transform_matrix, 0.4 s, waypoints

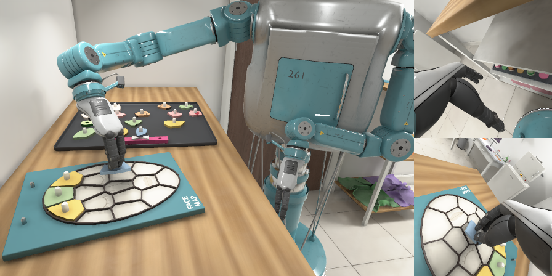R 539 -395 875, -1 0 -100, 58 81 0, 3, tips 15 39 124, 24 56 126, 7 58 125. L 269 -21 681, -13 0 -99, -99 0 13, 96, tips 15 12 123, 21 -106 124, 4 -106 125. Base. Camera 975 -53 1181, -87 -26 -42, -31 95 6
right matrix: -0.815 0.580 -0.008 0.539 0.580 0.815 0.003 -0.395 0.009 -0.002 -1.000 0.875; gripper: 0.003; thumb: 0.015 0.039 0.124; index: 0.024 0.056 0.126; middle: 0.007 0.058 0.125
left matrix: 0.001 -0.992 -0.129 0.269 -1.000 -0.001 0.000 -0.021 0.000 0.129 -0.992 0.681; gripper: 0.096; thumb: 0.015 0.012 0.123; index: 0.021 -0.106 0.124; middle: 0.004 -0.106 0.125
base: 0.000 0.000 0.000

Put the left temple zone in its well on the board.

right matrix: -0.702 0.713 0.003 0.630 0.713 0.702 -0.005 -0.371 -0.006 -0.001 -1.000 0.868; gripper: 0.000; thumb: 0.016 0.046 0.122; index: 0.023 0.052 0.124; middle: 0.006 0.055 0.124
left matrix: 0.001 -0.992 -0.129 0.269 -1.000 -0.001 -0.001 -0.021 0.001 0.129 -0.992 0.681
